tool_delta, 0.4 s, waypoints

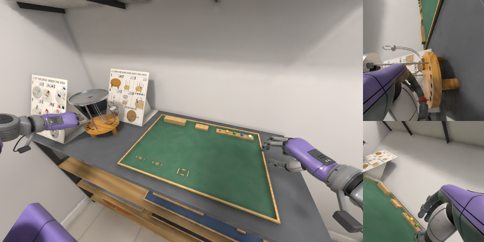R 286 319 257, -20 79 59, -25 -62 75, 26, tips 15 26 124, 24 67 125, 6 68 125, -10 40 66. L -488 348 472, -17 58 79, -95 12 -29, 3, tips 18 -33 106, 18 -60 107, 6 -44 65, -10 -42 58. Base. Head 26 36. Camera 432, 0 58 81, 100 0 0

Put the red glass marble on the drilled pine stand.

R500500500500500500499t500500500i500500500m500500500r500500501 L498491509500500500497t500498499i500504498m500500501r500500500 B500500500 E499500
